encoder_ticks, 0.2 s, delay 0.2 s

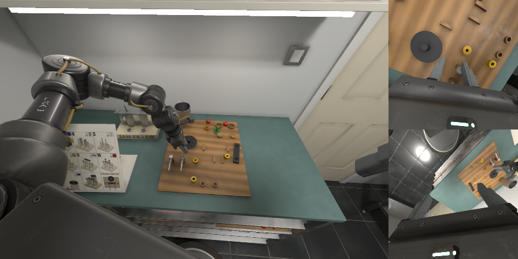R joints 151 41 -79 139 -68 59 -137, 266 -182 490, 11 16 -98, 20 96 18, 110. L joints 94 43 -115 113 -48 -8 -84, 504 222 88, 17 -29 -94, -86 -51 0, 39. Torso joints 813. Base. Head 21 46. Camera 125 30 650, 64 25 -72, 36 -93 0
3767,2516,1150,3628,1275,2714,484,110,3119,2543,736,3334,1497,1954,1092,39,813,0,0,2048,2290,2575

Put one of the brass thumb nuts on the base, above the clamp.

3771,2514,1150,3621,1271,2719,479,110,3067,2458,733,3342,1521,1868,1180,39,809,0,0,2048,2288,2574
